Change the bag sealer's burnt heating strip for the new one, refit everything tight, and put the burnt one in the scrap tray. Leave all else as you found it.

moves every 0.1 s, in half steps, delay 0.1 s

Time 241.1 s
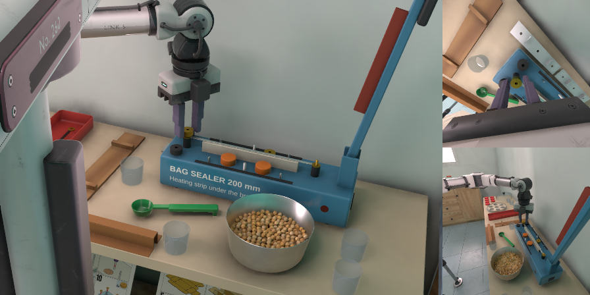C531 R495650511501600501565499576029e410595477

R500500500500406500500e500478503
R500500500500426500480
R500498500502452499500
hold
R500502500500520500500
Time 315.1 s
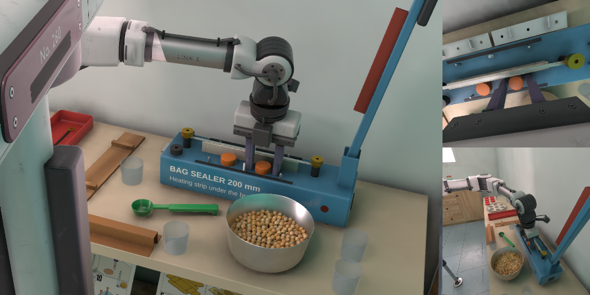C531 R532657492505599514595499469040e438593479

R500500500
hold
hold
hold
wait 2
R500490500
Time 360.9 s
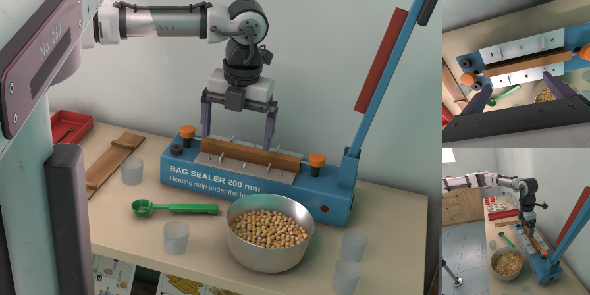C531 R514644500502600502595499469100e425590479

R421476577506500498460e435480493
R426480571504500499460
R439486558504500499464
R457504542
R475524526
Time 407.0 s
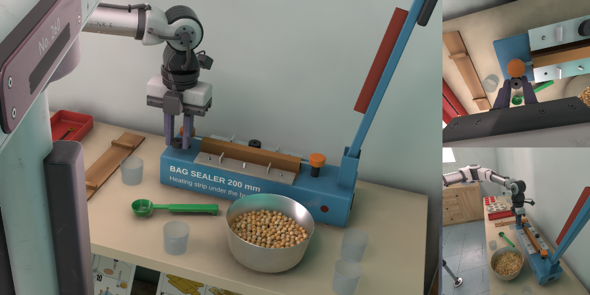C531 R492651503501600500596499473023e406582476

R579480474500458500500
R596476469502448499500
R597478467502448499500
R585484472500454500500e579486503
R562498478500466500500
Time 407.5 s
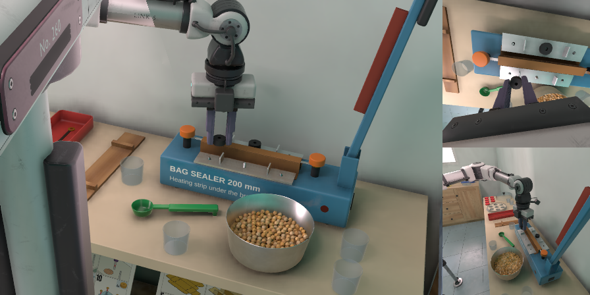C531 R515645495501600501599499514023e427578478

R540512486502478499500
R521524494502488499500
R509526498
R502518499
hold
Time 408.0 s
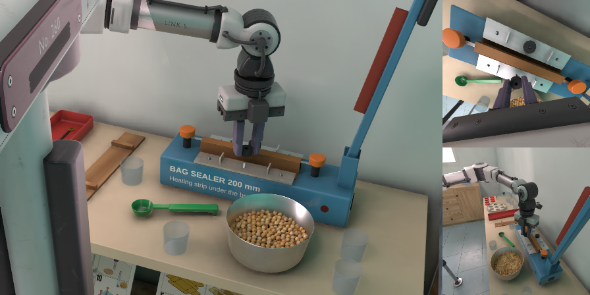C531 R523650492501600501596499529023e433581479

hold
hold
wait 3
R500506500497498500500
R500512500
R499516498
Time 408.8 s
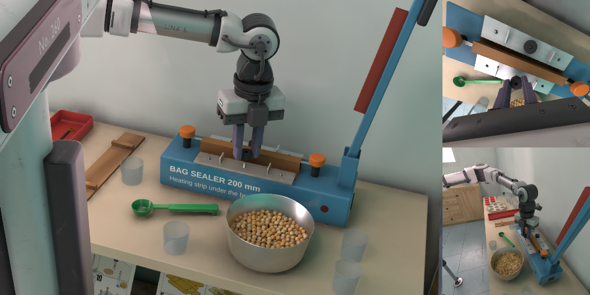C531 R523651492501600500595499530023e433582479

R499516498
R500516500
R500512500
R500508500
hold
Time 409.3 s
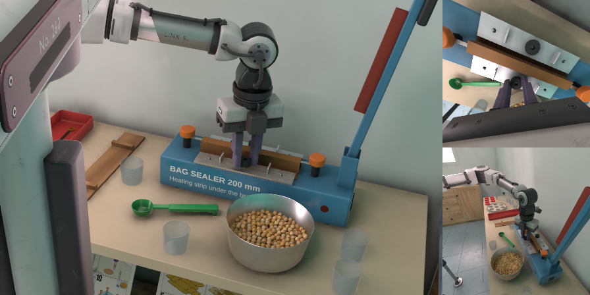C531 R523654492501600500595499530023e433583479

hold
R500504500500522500500e500498500
R500504500500550500500
R500504500500578500500e500502500
R499504498500600500500
R499504498500608500500e498512501
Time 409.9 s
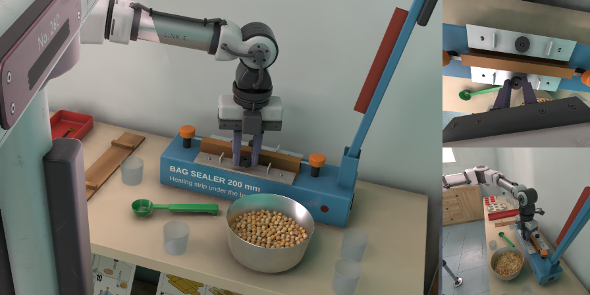C531 R523654492502600500599499486023e433584479

R499504498498610501500
R500504500498612501500e500506500
R500504500500612500500
R499504498500610500500e498510501
R499504498498610501500e500504500
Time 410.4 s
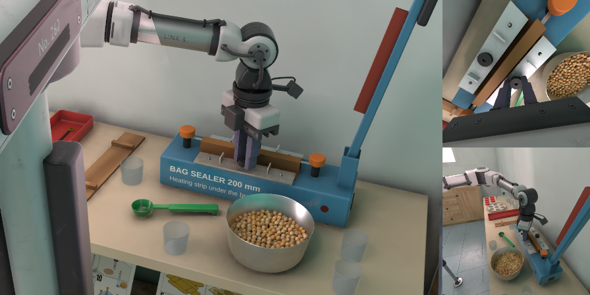C531 R523654492502600500539499408022e432586479

R499504498498612501500
R499504498498612501500e500508500
R499504498498612501500
R499504498500612500500e500504500
R499504498497610500500
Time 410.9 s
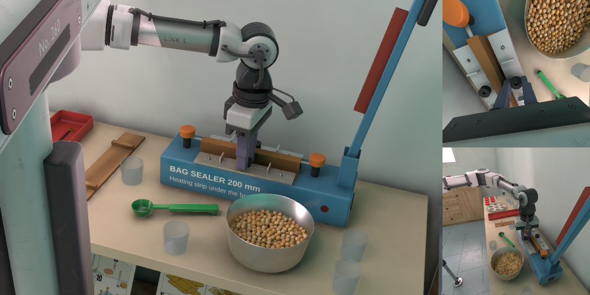C531 R523654492501600500441500419022e433588479

R499504498498610501500e503504500
R499504498498612501500
R499504498498612501500e500504500
R499504498498612501500
R499504498498612501500e500502500
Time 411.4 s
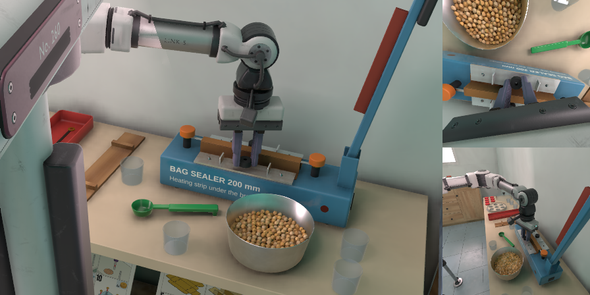C531 R523654492501600500400501510022e433589479

R499504498498610501500
R499504498498606501500e500502500
R499504498498588501500
R499504498498564501500
R499504498498536501500
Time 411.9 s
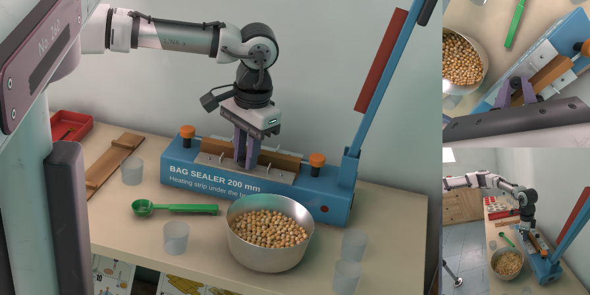C531 R523654492501600500447501585022e432590479

hold
hold
R499504498498498501510
R499504498498492501506
R499504498500470500500
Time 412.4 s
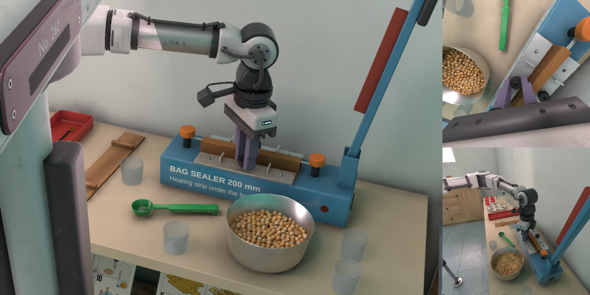C531 R523654492501600500454501589022e432590479

R499504498500444500500e503494500
R500500500500418500500
R500498500501400502500e504492499
R500498500498392501500
R500498500500390500500e500496500
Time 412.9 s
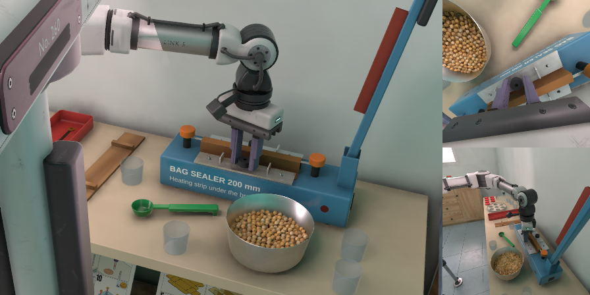C531 R523655491500600500408500539028e433589479

R500498500500390500500
R500500500500390500500e500492500
R500502500500390500500
R500500500501390502500e500496500
R500500500500390500500e503496500
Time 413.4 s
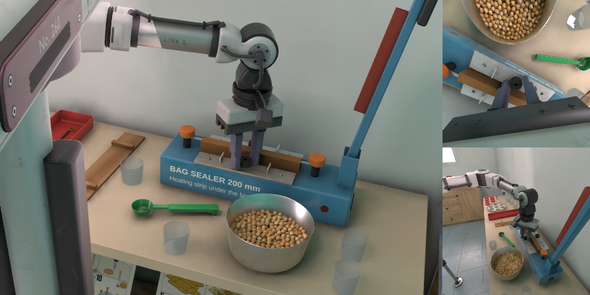C531 R523655491501600499420500441028e433588479

R500500500500388500500
R500500500500388500500e500496500
R500498500500390500500
R500500500500390500500e502488499
R500502500500390500500
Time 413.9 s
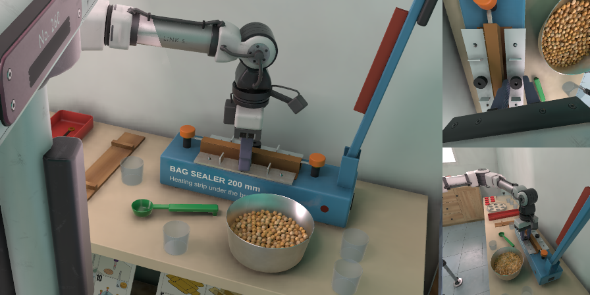C531 R523654491502600499511499401028e432587479

R500498500500390500500
R500498500500390500500e503492500
R500500500500390500500
R500500500500390500500e504486499
R500502500498390501500
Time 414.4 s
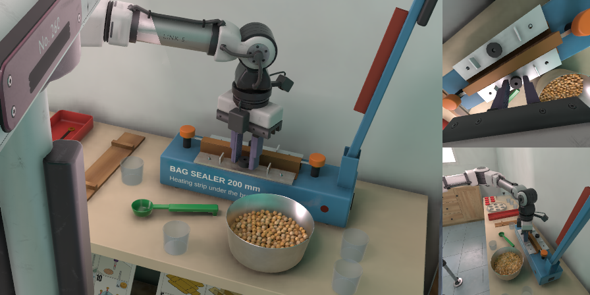C531 R523654491502600500591498460028e432584479

R500498500500390500500
R500498500500390500500e502488499
R500500500500390500500
R501500502500390500500e502490499
R498500501500392500500
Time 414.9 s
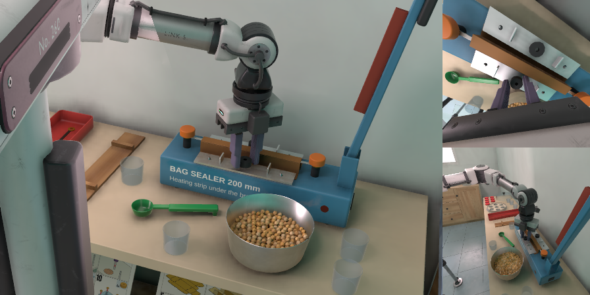C531 R523654491501600500581499558028e433582479

R498498501500408500500e502488499
R500500500500428500483
R502500499500456500500
R500500500500482500500
R500500500500520500500
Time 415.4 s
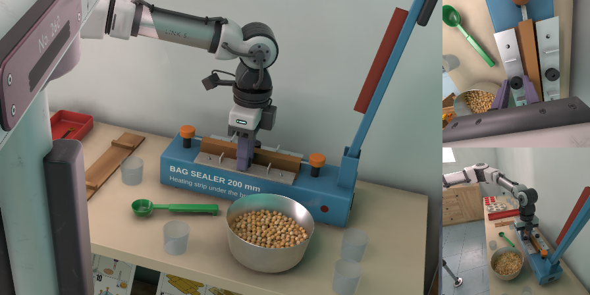C531 R523654492501600500528500596023e434581479

R500500500500554500500e500502500
R500500500500584500500
R500500500500602500500e498510501
R500500500500608500500
R500500500500610500500e498508501
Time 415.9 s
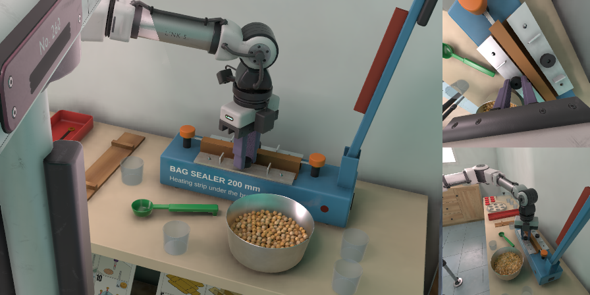C531 R523654492501600500582499558022e433583479

R499500498500610500500
R499500498500610500500e496508501
R499500498500612500500e500504500
R499500498500612500500
R499500498500610500500e498510501
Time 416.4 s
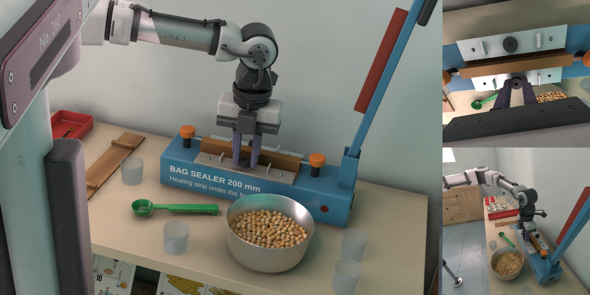C531 R523654492501600500591499458022e433585479

R499500498498610501500
R499500498498610501500e500504500
R499500498497610500500
R499500498498610501500e500504500
R499500498500610500500
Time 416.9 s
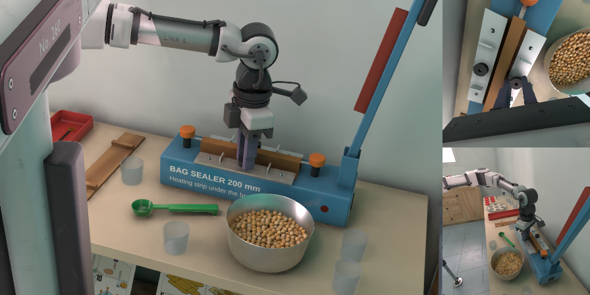C531 R523654492501600499510499401022e433587479

R499500498499610498500e500502500
R499500498498612501500
R499500498498612501500e500504500
R499500498498610501500
R499500498498610501500e500504500
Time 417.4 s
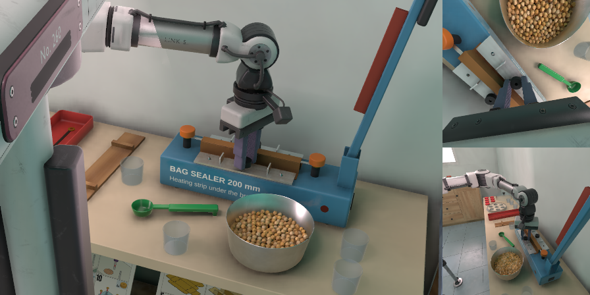C531 R523654492501600499419500441022e433588479

R499500498497610500500
R499500498498610501500e500504500
R499500498498610501500
R500500500498610501500e500502500
R500500500498608501500
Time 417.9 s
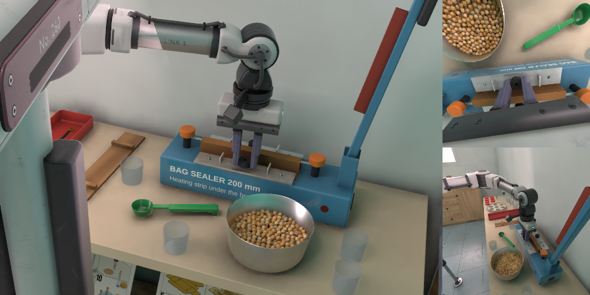C531 R523654492501600500408501540022e433590479

R500500500498594501500e502498499
R500500500500574500510
R500500500500546500506
R500500500500522500500
R500500500500508500500
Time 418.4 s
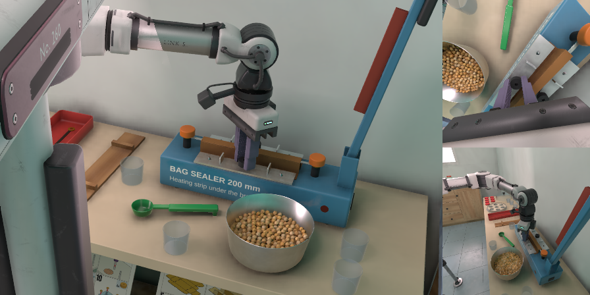C531 R523654492501600500454500589025e432590479

hold
hold
hold
hold
R500500500500472500500e503496500
R500500500500440500500
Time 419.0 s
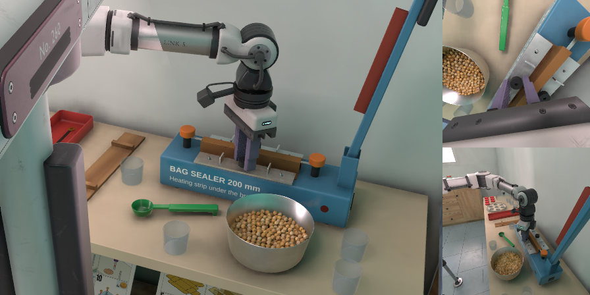C531 R523654492501600500453501588028e432590479

R500500500500416500500e500498500
R500502500500400500500e500496500
R500500500500392500500
R499500498500390500500e500496500
R500500500500388500500
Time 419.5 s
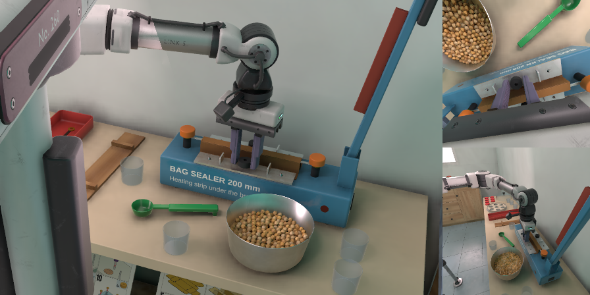C531 R523655492501600499402501520028e432589479

R500498500501390502500e504490499
R500498500500390500500
R500500500500390500500e500494500
R500500500500390500500
R502500499500390500500e500496500
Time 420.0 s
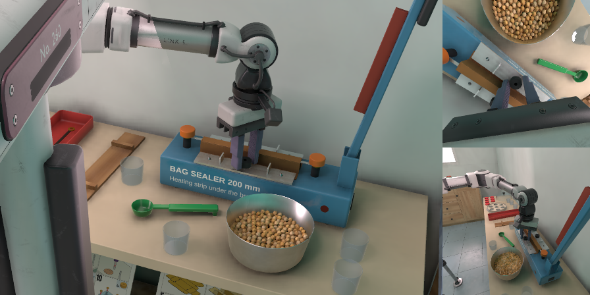C531 R523654492501600499433500426028e432588479

R500502500500390500500
R498500501500390500500e500494500
R500500500500390500500
R500500500500388500500e502488499
R500500500500388500500
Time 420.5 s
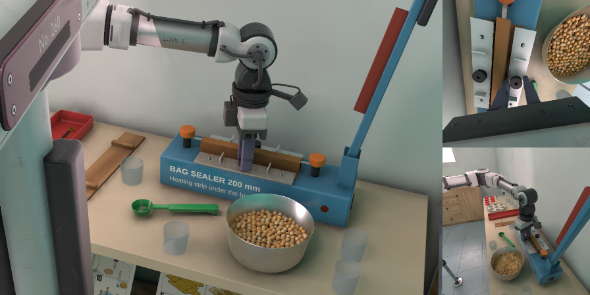C531 R523654492502600499530499405028e432586479

R500498500500390500500e503494500
R500498500500390500500e503492500
R500502500500390500500
R500502500500390500500e502492499
R500500500500390500500
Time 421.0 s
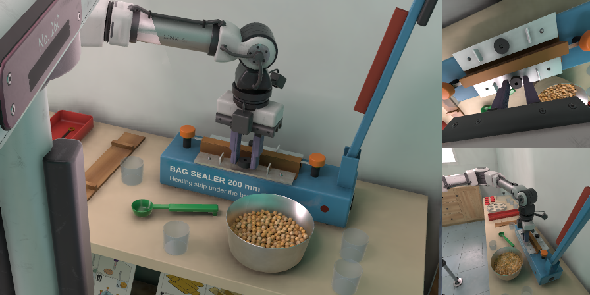C531 R523655492502600500595498468028e433585479

R500498500500390500500e502488499
R500498500500390500500
R500500500500390500500e502490499
R500502500500392500500
R498500501500408500500e502490499
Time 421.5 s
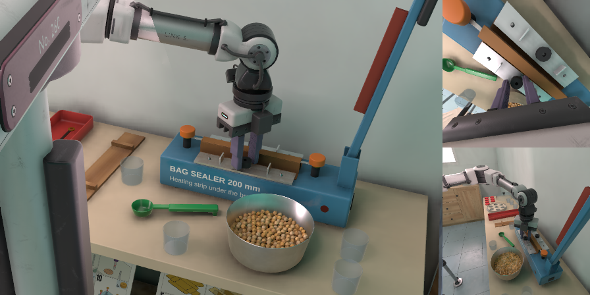C531 R523655491501600500568499573028e433582479

R500500500500428500483
R500498500500454500500
R500500500500480500500
R500500500500518500500
R500500500500556500500e500500500
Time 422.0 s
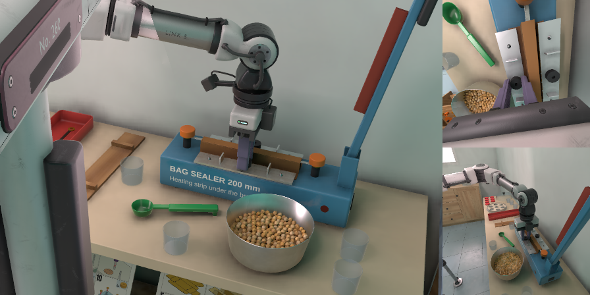C531 R523655492501600500529500596022e433582479

R500500500500584500500
R500500500500602500500e498508501
R500500500500608500500
R500500500500610500500e498510501
R499500498500610500500
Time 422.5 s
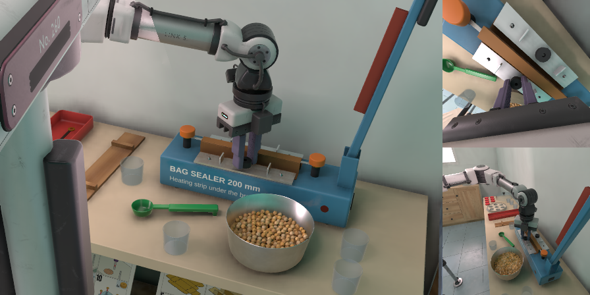C531 R523655492501600500592499540022e433584479

R500500497500610500500e498508501
R500500497498612501500e500504500
R499500498498612501500
R499500498498610501500e500506500
R499500498498610501500
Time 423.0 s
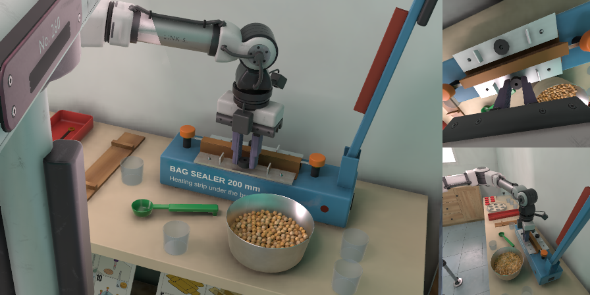C531 R523655492502600500580499440022e433586479

R499500498498610501500e500504500
R499500498498610501500
R499500498498610501500e500504500
R499500498498610501500
R499500498498610501500e500506500
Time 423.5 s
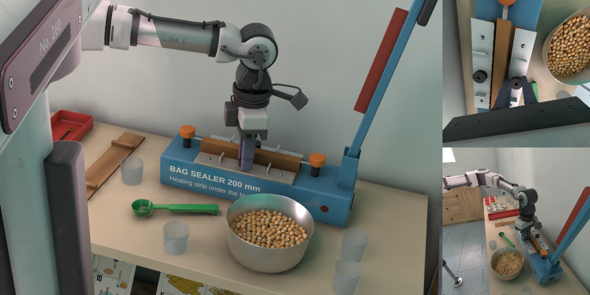C531 R523655492502600499489500401022e432588479

R499500498498612501500
R499500498498612501500e500504500
R499500498500610500500
R499500498498610501500e502500499
R499500498498610501500
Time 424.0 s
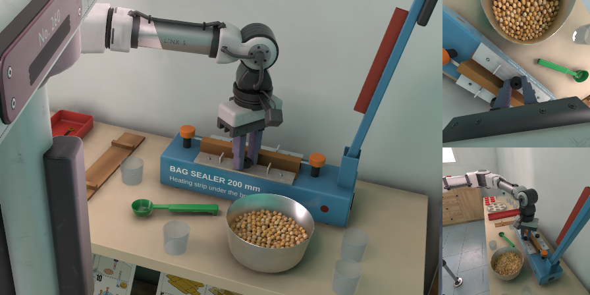C531 R523655492501600499409501459022e433589479

R500500500500610500500e500500500
R500500500500610500500
R500500500498610501500e503504500
R500500500498608501500
R500500500500594500500e500502500
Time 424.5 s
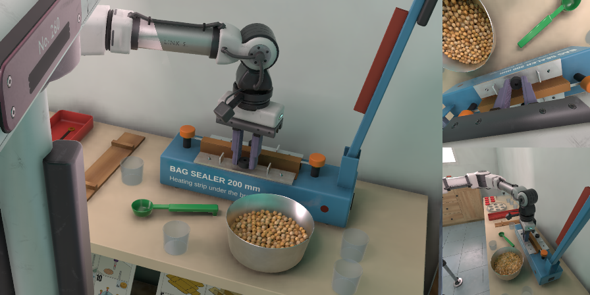C531 R523655492501600500418501558022e433590479

R500500500500574500510
R500500500500546500506
R500500500500522500500
R500500500500508500500
hold
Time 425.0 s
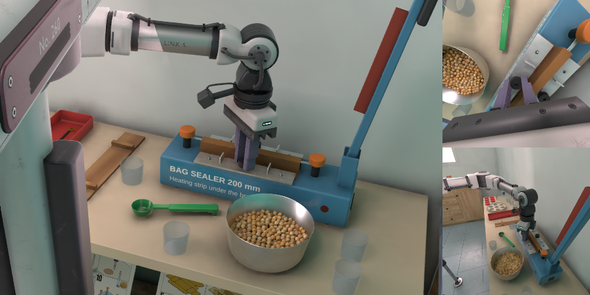C531 R523655492501600500455500589032e433591479

hold
R500500500500500500500
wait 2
R500500500500472500500
R500500500500440500500e500494500
R500500500500414500500e502488499
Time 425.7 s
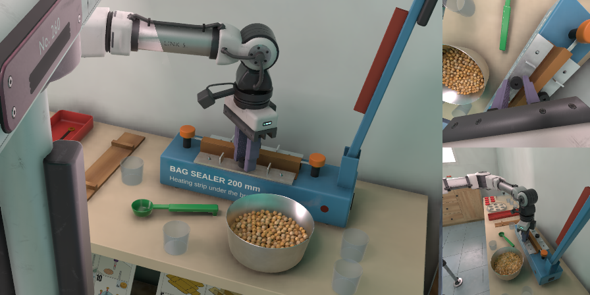C531 R523655492501600500443501582028e432590479

R500500500500398500500
R500502500500392500500e500498500
R500498500500390500500
R499500498501390502500e503496500
R500500500501390502500
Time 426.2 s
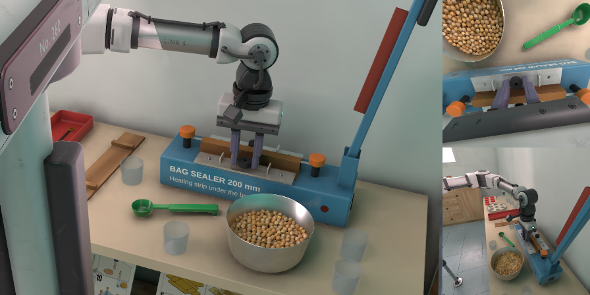C531 R523655491501600499400501499028e433589479

R500500500500390500500e500496500
R500500500500390500500e500494500
R500500500500390500500e500494500
R500500500500390500500
R500500500500390500500e500496500
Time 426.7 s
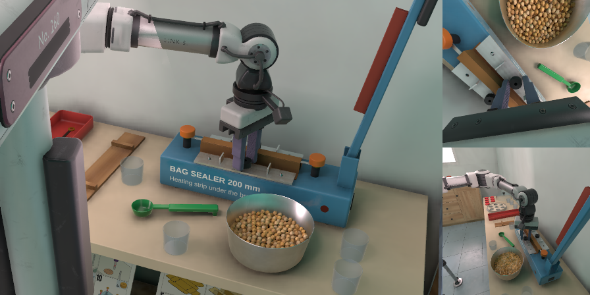C531 R523655491501600499450500413028e432589479

R500500500500390500500e502486499
R500500500500390500500
R500500500500390500500
R501498502500390500500e503492500
R500500500500388500500
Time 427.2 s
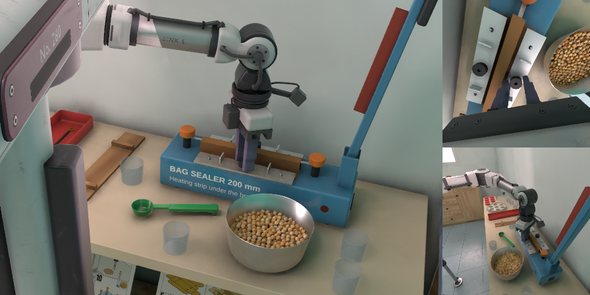C531 R523655492502600499549498413028e432587479

R500500500501388502500e502488499
R500502500500390500500
R500500500500390500500e502490499
R500500500500390500500
R500498500500390500500e504490499
